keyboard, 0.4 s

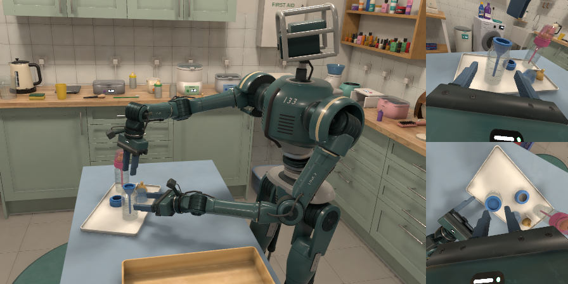R -269 584 1242, -13 99 -8, -74 -5 67, 33. L -216 689 1210, -93 17 34, 34 0 94, 80. Base. Camera 774, 1 35 94, 100 -4 0

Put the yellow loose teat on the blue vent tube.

R> d6 f40 w69 k5 e13 j6 x5
